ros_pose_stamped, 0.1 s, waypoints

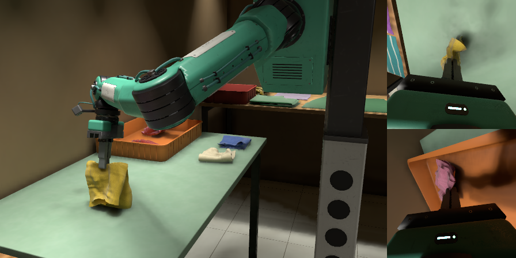R 661 -305 56, 66 0 -75, -75 0 -66, 3. L 499 412 128, 0 24 -97, 1 -97 -24, 3. Base. Camera -103 1239 489, 36 -90 -26, -93 -37 -1
right_pose: {position: {x: 0.6606, y: -0.3054, z: 0.0563}, orientation: {x: -0.661, y: 0.663, z: -0.247, w: 0.251}}
right_gripper: {position: 0.0026}
left_pose: {position: {x: 0.4986, y: 0.4118, z: 0.1276}, orientation: {x: -0.993, y: -0.003, z: 0.000, w: 0.122}}
left_gripper: {position: 0.0027}
base: {forward: 0.0000, left: 0.0000, turn_left: 0.000}

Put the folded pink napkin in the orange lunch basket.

right_pose: {position: {x: 0.6561, y: -0.3050, z: 0.0383}, orientation: {x: -0.660, y: 0.662, z: -0.250, w: 0.254}}
right_gripper: {position: 0.0047}
left_pose: {position: {x: 0.4988, y: 0.4125, z: 0.1273}, orientation: {x: -0.993, y: -0.003, z: 0.002, w: 0.121}}
left_gripper: {position: 0.0037}
base: {forward: 0.0000, left: -0.0001, turn_left: 0.000}
